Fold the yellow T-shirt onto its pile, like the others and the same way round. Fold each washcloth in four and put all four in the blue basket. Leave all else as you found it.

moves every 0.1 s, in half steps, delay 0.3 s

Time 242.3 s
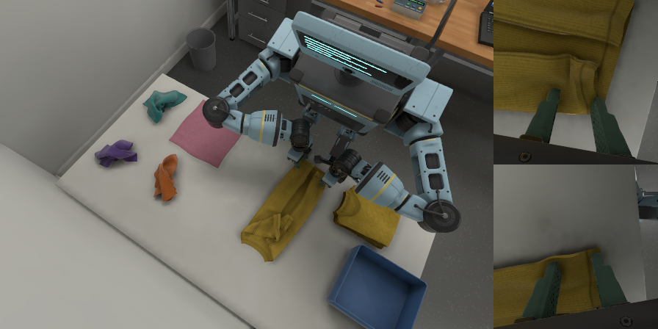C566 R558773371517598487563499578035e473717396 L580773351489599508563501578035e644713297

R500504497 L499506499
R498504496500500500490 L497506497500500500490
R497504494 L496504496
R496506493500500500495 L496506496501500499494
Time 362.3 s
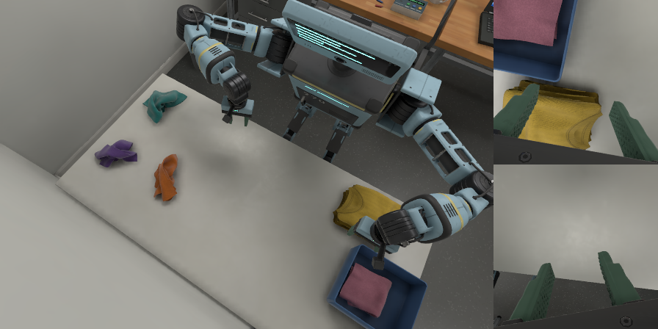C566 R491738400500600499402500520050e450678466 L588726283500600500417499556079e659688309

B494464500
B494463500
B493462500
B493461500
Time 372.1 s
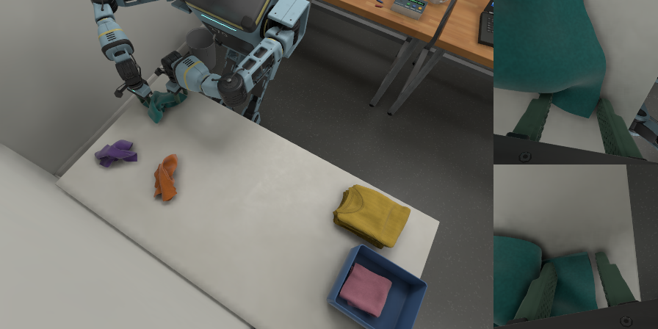C566 R385774449506600496417507556041e357692520 L425774458497600495548506587047e488708415

L497506492
R501506499500500500497 L498506493501500499494
L498504493
R503506500500500500495 L497506494501500499496
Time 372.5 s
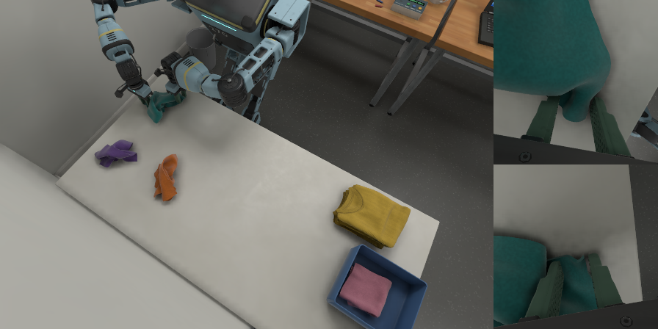C566 R386774449506600496417507556029e357692519 L424774457496600495548506587034e488708415

L498506493
R501506499500500500495 L498506493499500499495
L497506492
R500508500503500500496 L497506494501500499495
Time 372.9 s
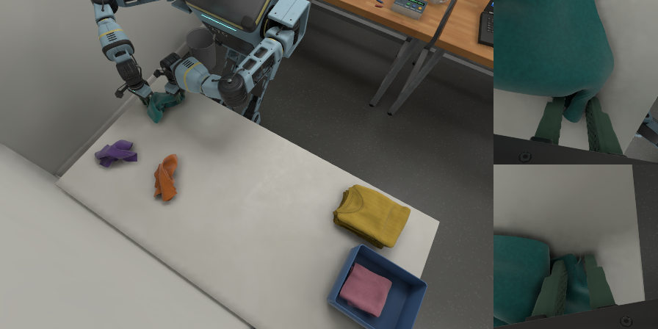C566 R386774449506600495417508556021e357692519 L423774456497600495549506587024e488709415

R503508500 L497506494
R503506500501500501496 L497506494500500500495
L497506492
R500506500500500500496 L498506493500500500496
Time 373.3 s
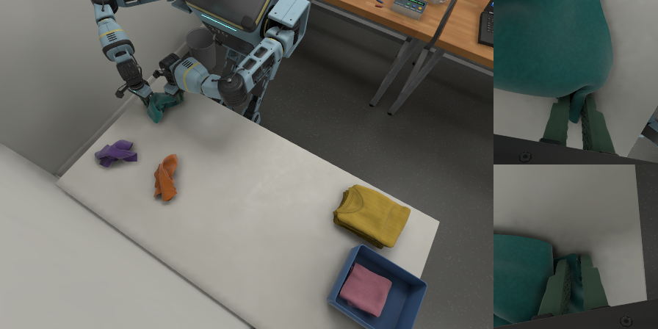C566 R387774448506600495417508556013e357692519 L423774455497600495549506587014e488708415

R501506499 L498506493
R503508500 L497506494
hold
R501506501
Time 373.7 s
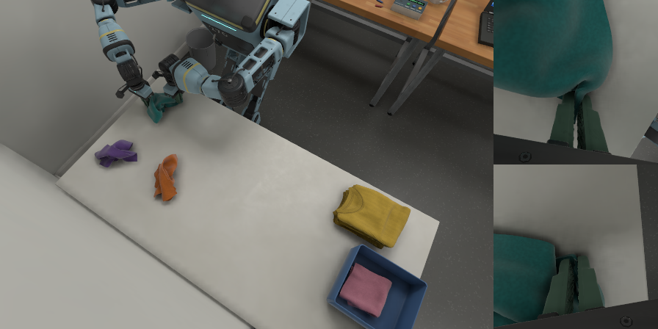C566 R387774448506600495417507556007e357692518 L422774454496600495549506587006e488708415

L500506497501498499490
hold
hold
hold
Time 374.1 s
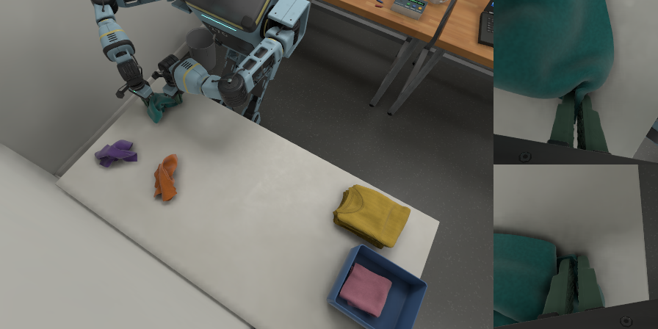C566 R387774448506600495417508556007e357692518 L422774453497600495549506587006e488708415

R500508500
hold
hold
R500506500
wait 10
R501508501
hold
R500506500
hold
hold
hold
hold
R500508500
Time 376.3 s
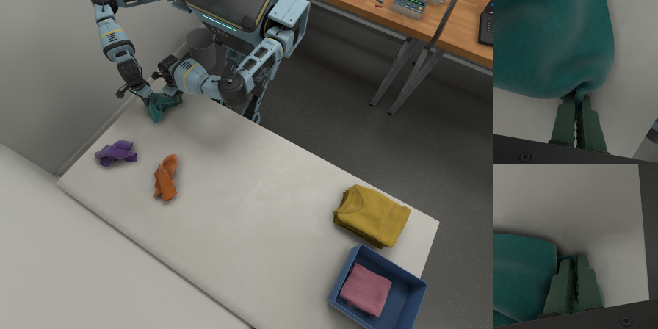C566 R387774448506600495417508556007e357692518 L422774453497600495548506587005e488709415

hold
hold
R500506500 L501508499
hold
hold
L501506499
hold
R500508500
hold
R500506500
hold
L501508499
hold
L501506499
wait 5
R501508501 L500508497
hold
R500506500 L501506499
hold
hold
hold
R501494501501506501500 L501494499501500499509
